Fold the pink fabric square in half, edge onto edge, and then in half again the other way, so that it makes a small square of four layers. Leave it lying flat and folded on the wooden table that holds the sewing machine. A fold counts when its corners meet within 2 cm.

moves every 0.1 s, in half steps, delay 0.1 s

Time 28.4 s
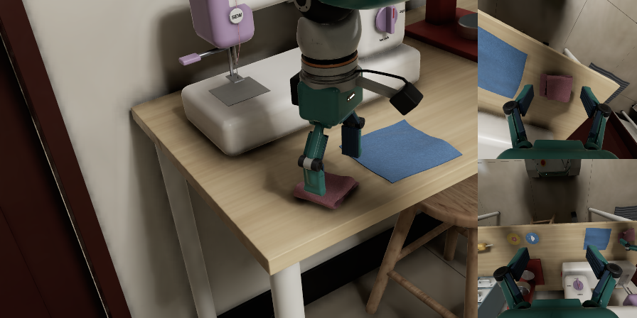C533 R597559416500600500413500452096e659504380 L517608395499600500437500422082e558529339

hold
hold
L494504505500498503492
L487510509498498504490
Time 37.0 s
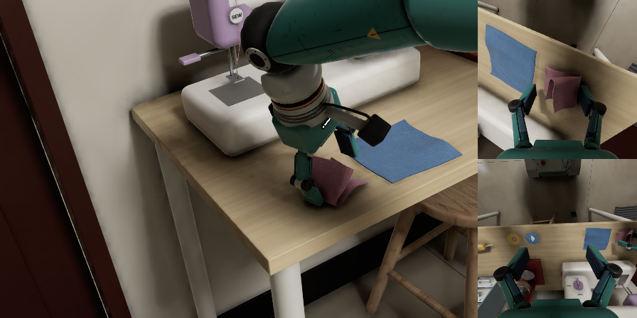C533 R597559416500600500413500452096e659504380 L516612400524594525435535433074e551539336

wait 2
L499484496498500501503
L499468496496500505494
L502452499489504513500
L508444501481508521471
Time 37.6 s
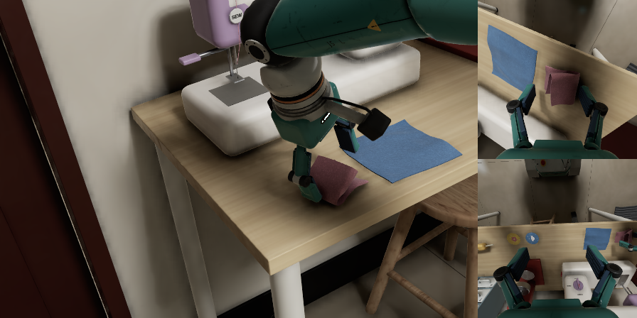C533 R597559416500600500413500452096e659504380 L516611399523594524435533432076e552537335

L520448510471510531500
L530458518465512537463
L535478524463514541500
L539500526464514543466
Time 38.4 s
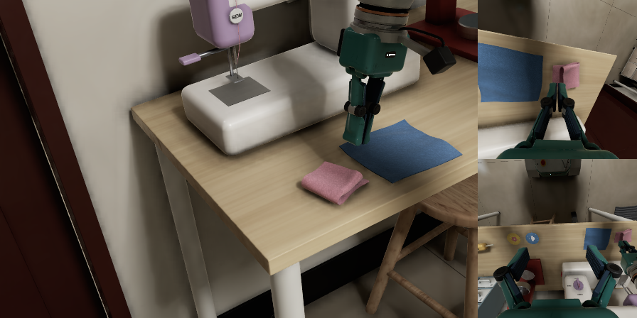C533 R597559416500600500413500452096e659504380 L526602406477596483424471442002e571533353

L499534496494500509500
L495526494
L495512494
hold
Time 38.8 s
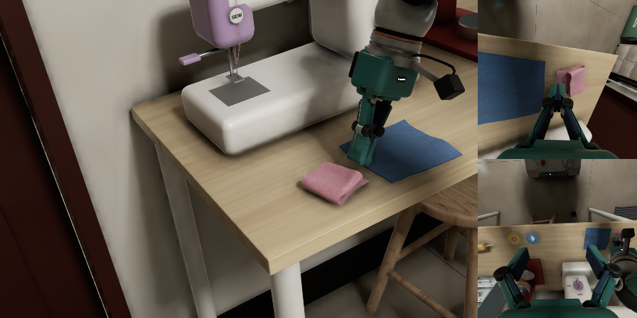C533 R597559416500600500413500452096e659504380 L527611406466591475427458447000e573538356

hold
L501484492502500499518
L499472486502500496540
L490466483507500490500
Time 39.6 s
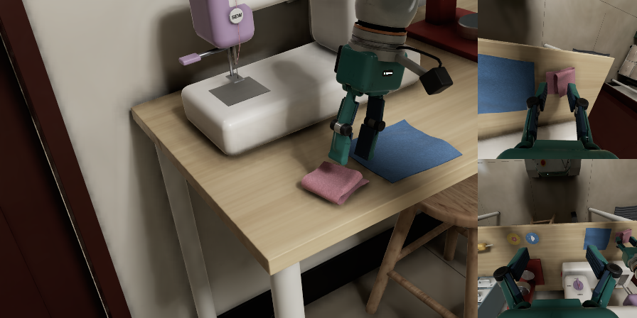C533 R597559416500600500413500452096e659504380 L523606401477596483422471444044e567530349

L474520481518500477500
L485528489514500482500
L491528494511500487500
L498524497
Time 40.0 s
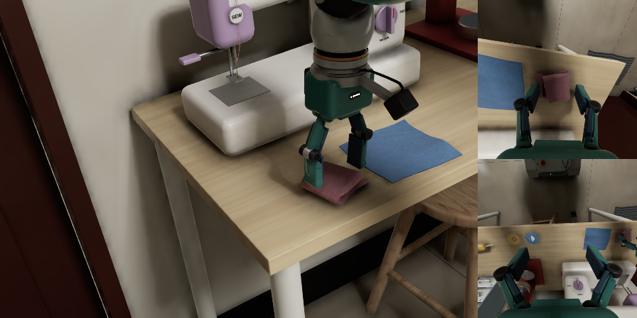C533 R597559416500600500413500452096e659504380 L517610397493600495419491442063e560532343

L500518497502500496500
L502512499
L499508498
L499504498
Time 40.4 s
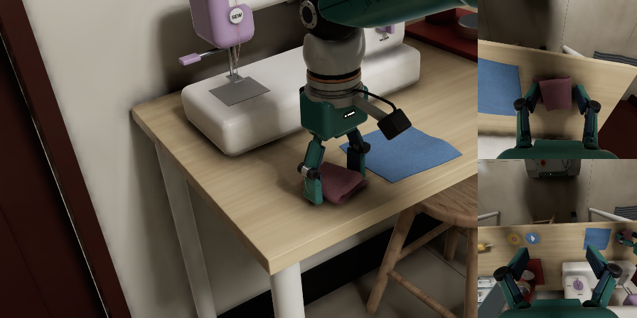C533 R597559416500600500413500452096e659504380 L517615397497600497419496441063e558535342

L502502499
hold
L502502499498500501492
hold
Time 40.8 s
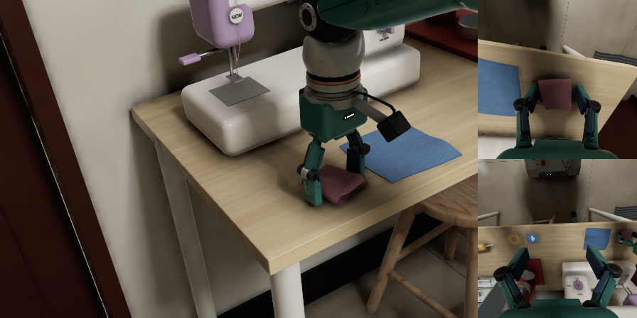C533 R597559416500600500413500452096e659504380 L517615397497600498419496441064e558535342

hold
hold
L499506498498500501490
L502504499498500501490
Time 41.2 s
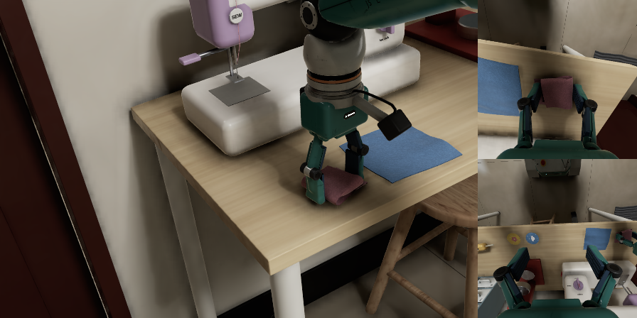C533 R597559416500600500413500452096e659504380 L517615397497600498419496441057e558535343

L503504498
L504504499
hold
L504504499
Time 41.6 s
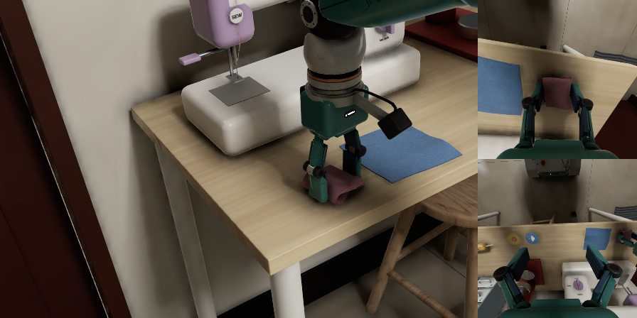C533 R597559416500600500413500452096e659504380 L517615398497600498419496441047e559535343

hold
hold
hold
L500500497506500491500
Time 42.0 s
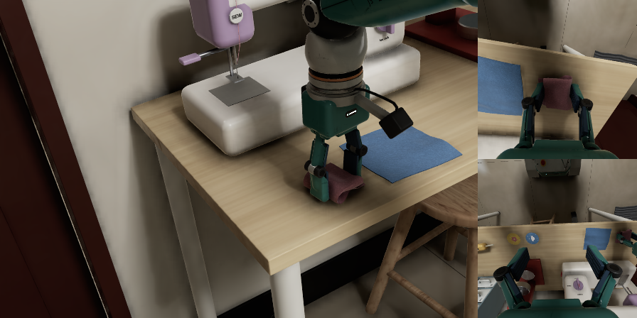C533 R597559416500600500413500452096e659504380 L518615398497600498419496441046e559535343

L500496497512500482500
L499492496516500478500
L499490496519500474500
L496488495519500472500
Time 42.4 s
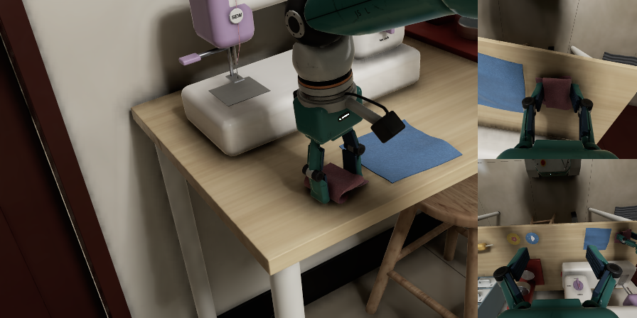C533 R597559416500600500413500452096e659504380 L518614398507600505419509441047e556535340

L495490496521500470500
L495492496522500469500
L494490495522500469500
L496490495519500474500
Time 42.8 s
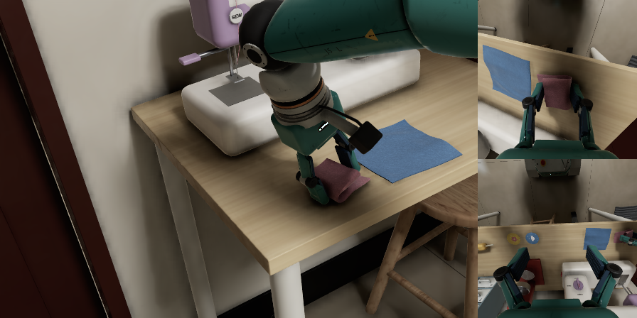C533 R597559416500600500413500452096e659504380 L517613397528594520424535445047e551543336

L495492496515500479500
L498494497513500483500e500590507
L502498496507500490500e503564508
L502498496504500495500
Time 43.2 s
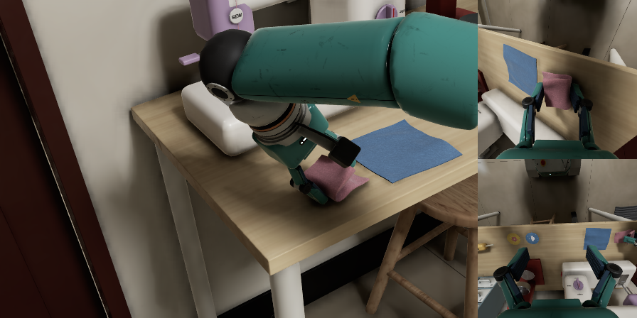C533 R597559416500600500412500452096e659504380 L515611396543585531431553450047e549558336

hold
L502498496502500499500
hold
hold
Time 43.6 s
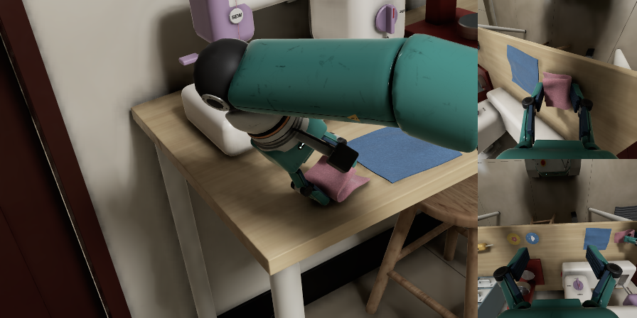C533 R597559416500600500413500452096e659504380 L516611396545583533433556451047e549561336

L502496499500500500500
hold
L500496500498500501508e498482497
L499496498494500509500e495438494
L498494497489500515514
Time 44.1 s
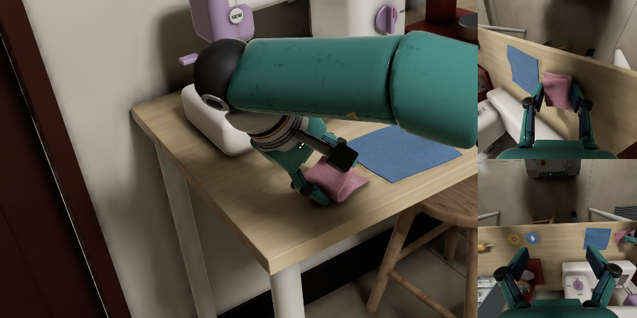C533 R597559416500600500413500452096e659504380 L516611396545584532432555451047e549560336

L496490495485500521500
L494490495483500527511
L493488493478500531500
L494486492478500531500
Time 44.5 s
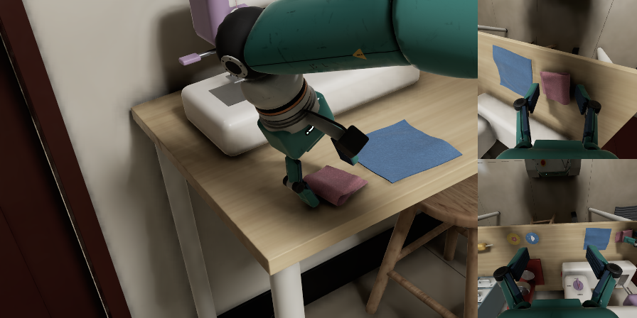C533 R597559416500600500413500452096e659503380 L515610395530593521424537446064e550544335

L493486493478500531500
L493486493479500532500
L495484496479500532500
L498482497478500531500
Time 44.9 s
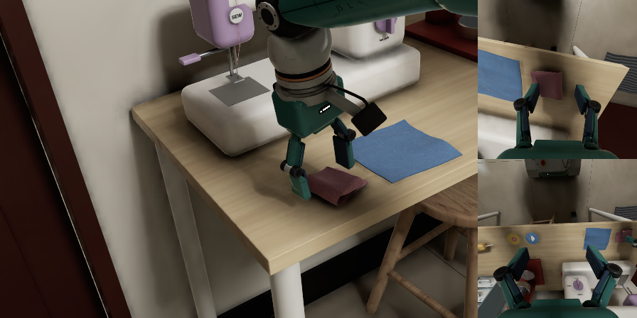C533 R597559416500600500413500452096e659503380 L513608394507600505419509442064e554534337

L498482497478500531500
L498484497479500530500
L499484498479500530500
L499486498478500531500
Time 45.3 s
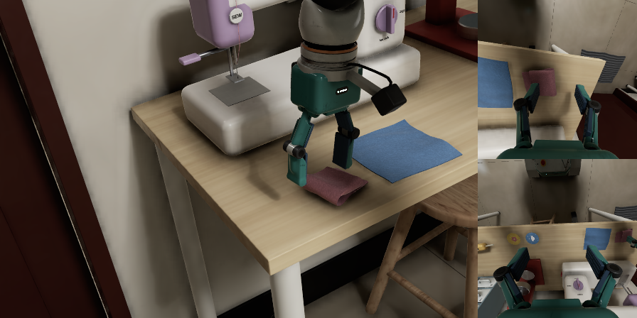C533 R597559416500600500413500452096e659503380 L512605393485598489420482442064e560529341

L498492497482500523500
L494498495491500514500
L491504491498500504500
L494508492502500496500
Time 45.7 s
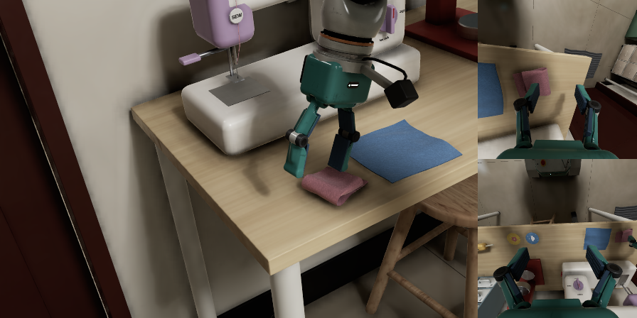C533 R597559416500600500413500452096e659503380 L511604393471593479424464445064e563529345

L494508495504500495500
hold
L499498498502500499500
L502496499
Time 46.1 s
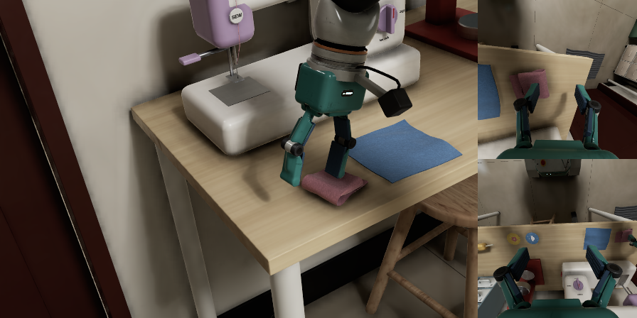C533 R597559416500600500413500452096e659503380 L510606392473594481423467445064e562530344

hold
hold
L502496499502500499503
L507496503505496494500
L513496508509492489500
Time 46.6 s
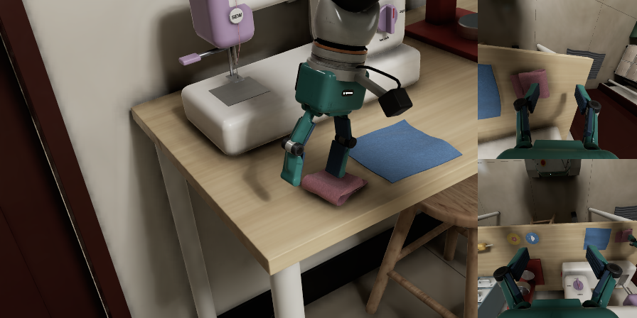C533 R597559416500600500413500452096e659503380 L510606392474595481423468445064e562530344

L521502515511494485500
L524508517512498482500
L523516515513500483500
L518522512513500483500
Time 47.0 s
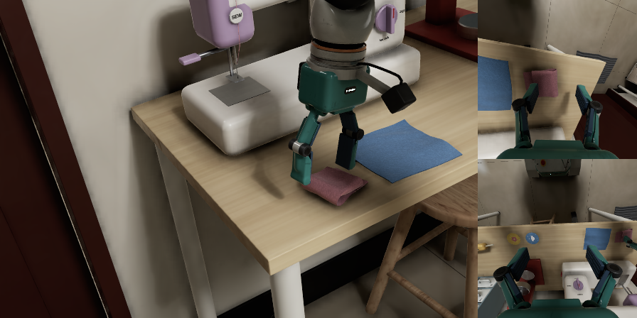C533 R597559416500600500413500452096e659503380 L514607395485598488423480440067e561531344

L512526506509500489500
L504526502505500494500
L502522499
L499516498502500499500
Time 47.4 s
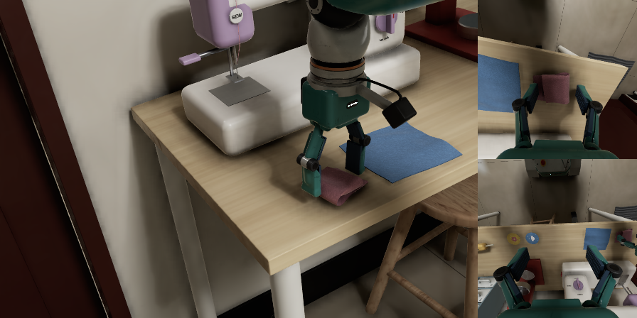C533 R597559416500600500413500452096e659503380 L517613397493600494421491439067e559533343

L500510500
L502508499
L502506499
hold
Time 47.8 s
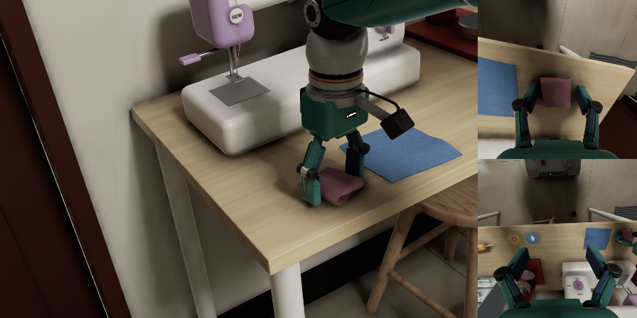C533 R597559416500600500413500452096e659503380 L517615397494600495421492439067e559535343

hold
L499504498500500500489
hold
hold
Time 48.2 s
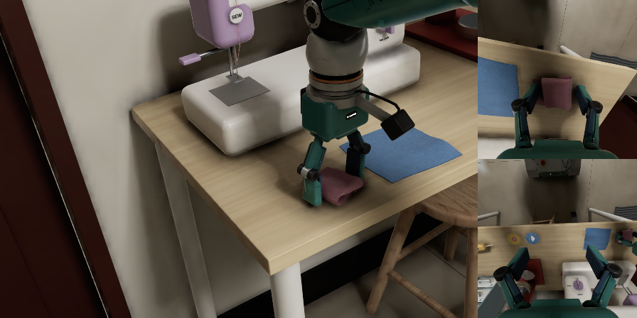C533 R597559416500600500413500452096e659503380 L517615397495600496421493439067e559535343

hold
L500506497497502502490
L503504498
L504504499
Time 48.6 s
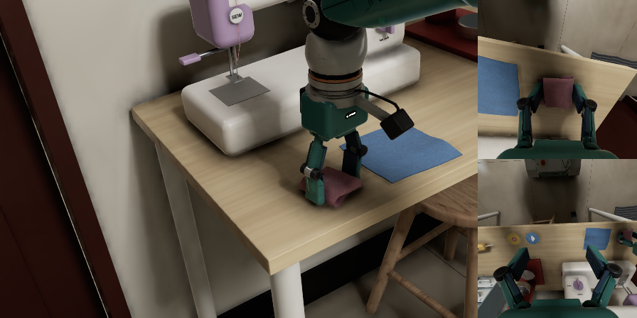C533 R597559416500600500413500452096e659503380 L517615397494600496421493439052e559535343

L506504501498500501500
L506502501
hold
hold
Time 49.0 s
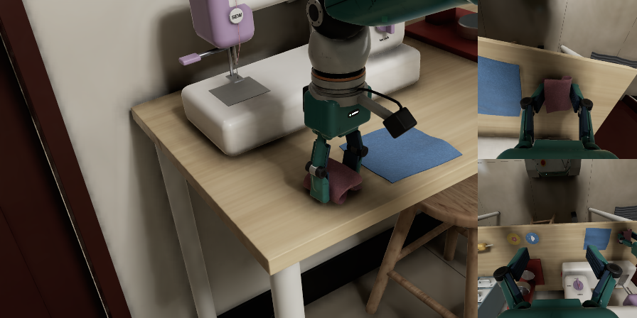C533 R597559416500600500413500452096e659503380 L518615398494600496421493439046e559534343

hold
L503498498502500499497
L503496498502500496497
L502490499500500497497
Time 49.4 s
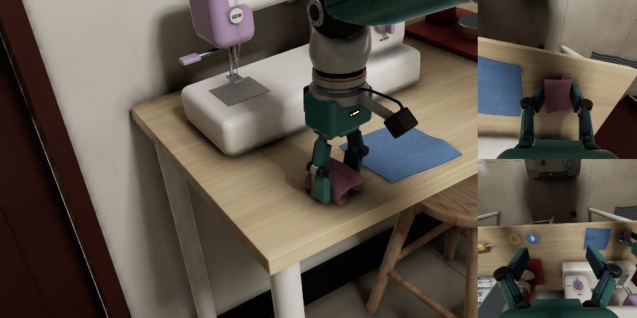C533 R597559416500600500413500452096e659503380 L518615398495600496421494439046e559534343

L502484499498500504500
L499478498492502513500
L498474497485502521500
L496472495480502524500
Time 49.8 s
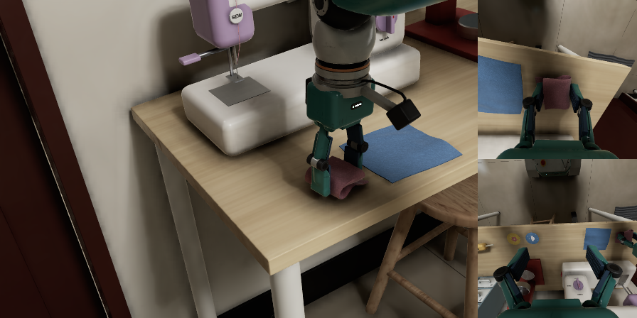C533 R597559416500600500413500452096e659503380 L518613397492599494421490439045e560532343

L495472496478502528500
L491474494478502531500
L490476493478504531500
L490480493478506531500
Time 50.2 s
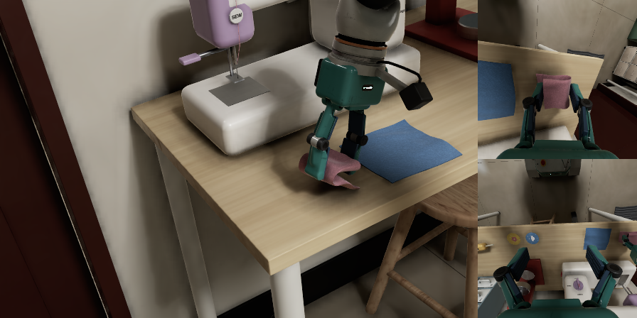C533 R597559416500600500413500452096e659503380 L516607397469592477426462445045e565532348

L489482491478506531500
L490484490479504532500
L490486490481504531500
L491490491481504531500
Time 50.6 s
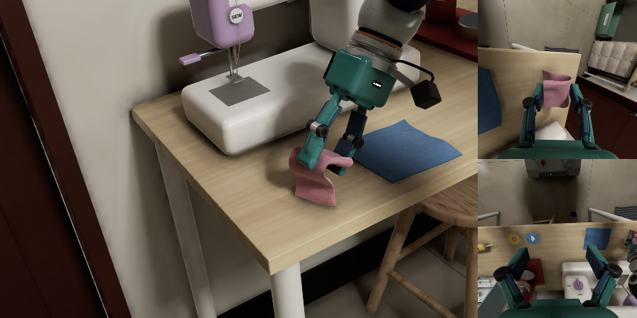C533 R597559416500600500413500452096e659503380 L514604395448578465435438456045e569533352

L491492494481504531500
L494494495479504530500
L493492493481504528500
L495494494484502526500
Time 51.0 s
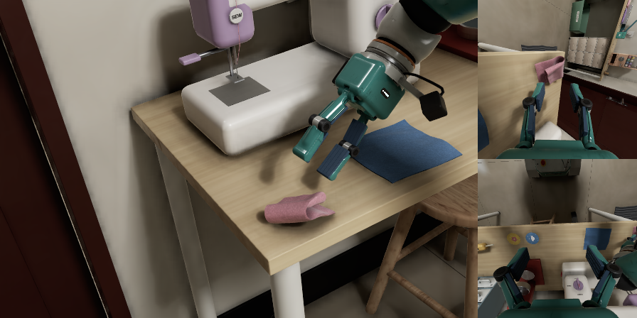C533 R597559416500600500413500452096e659503380 L512602394432559457450419469045e573538356

L499496496486502525500
L500496497488502521500
L502498499492500513500
L502498499496500508500
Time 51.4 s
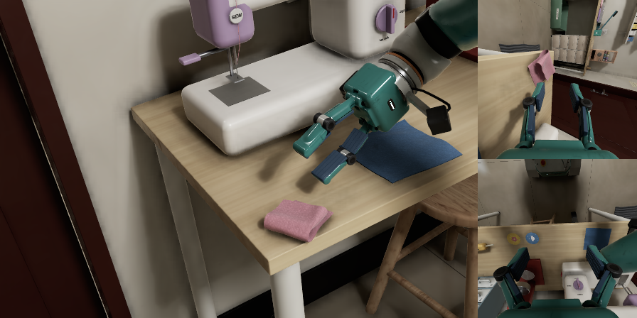C533 R597559416500600500413500452096e659503380 L511602393423543453464410478045e575544359

hold
L500496500500500500500
hold
hold
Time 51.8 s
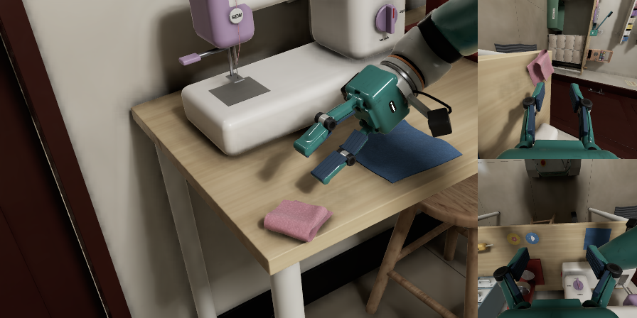C533 R597559416500600500413500452096e659503380 L511602393422540452466408479045e575545359

hold
L500496497507498493500
L500494497514494482497
L502494496526490471500
L503500498534488461494
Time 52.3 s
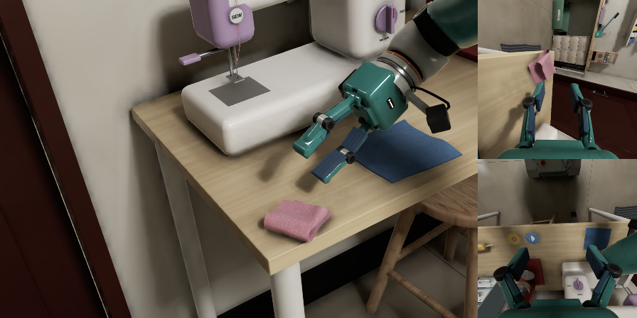C533 R597559416500600500413500452096e659503380 L511602393426547453461412473045e574543358

L502504499537486456500
L503508498541486454497
L503510498544484451500
L503508498544484451497
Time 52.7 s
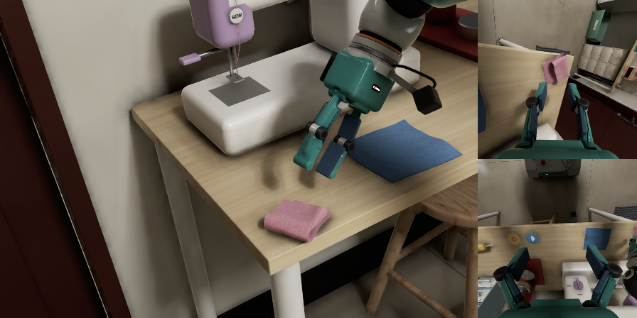C533 R597559416500600500413500452096e659503380 L512603393449578464441438448036e569533352

L503506500544484451500
L504506499542486452500
L503502500537488456500
L503500500532490462497
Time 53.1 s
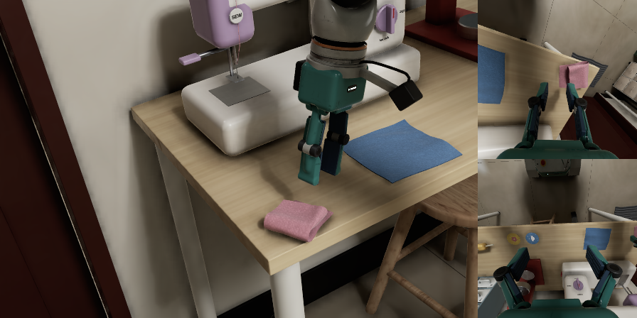C533 R597559416500600500413500452096e659503380 L512605393480597485434476429033e560528341

L503498500523492474500
L502500499516494484500
L502498499509496491500
L502498499
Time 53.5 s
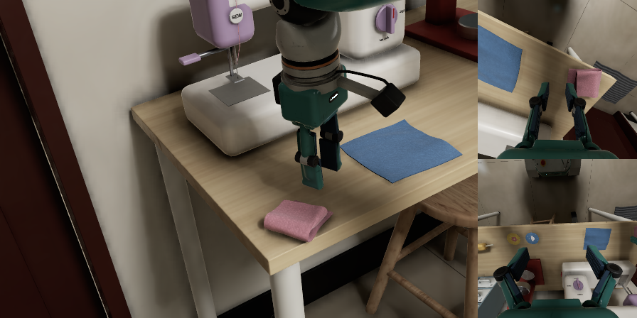C533 R597559416500600500413500452096e659503380 L513606393505600507438508422030e555529336

hold
hold
hold
L496510495
L493524493
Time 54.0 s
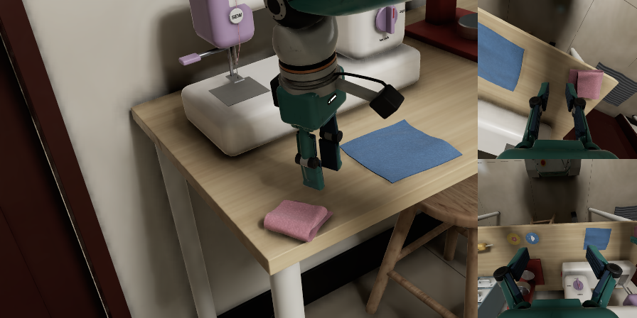C533 R597559416500600500413500452096e659503380 L513606393506599508439510422030e555529335

L494528495
L498524497
L500518497
L502514499
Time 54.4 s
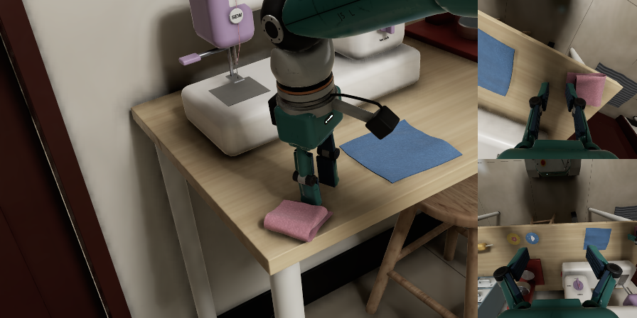C533 R597559416500600500413500452096e659503380 L512612392506599508439510422030e554532336

L500510500
L500506500
hold
hold
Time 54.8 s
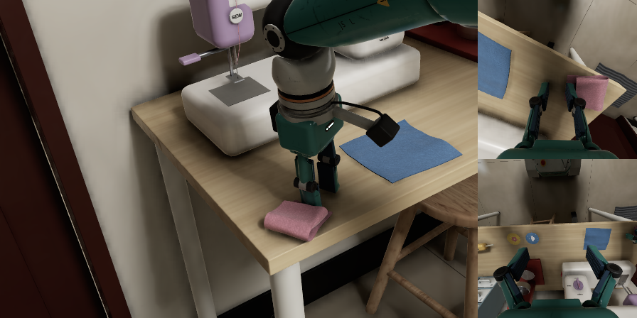C533 R597559416500600500413500452096e659503380 L512614392506599508439510422030e553534336

L500502500502496499500
L500502500502490499500
L498502501500484500500
L498502501499478498500
L497502502500474500500
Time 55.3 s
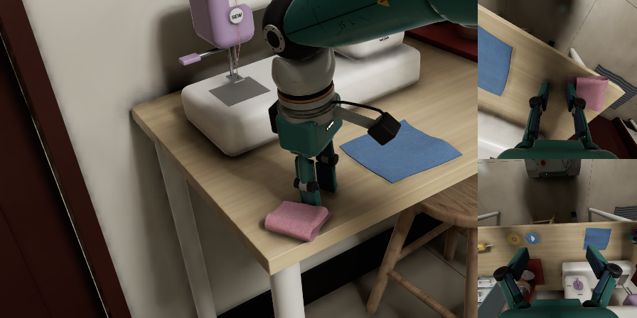C533 R597559416500600500413500452096e659503380 L511614393505599509444510418030e553534336

L497502502502470499500
L497502502502466499500
L495502504500464500500
L497502502500466500500
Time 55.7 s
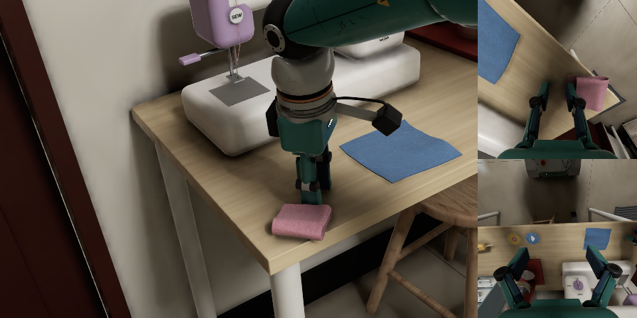C533 R597559416500600500413500452096e659503380 L510614393504599510463510408030e553534336

L497502502502466499500
L497502502502466499500
L496502501500466500500
L496502501500466500500
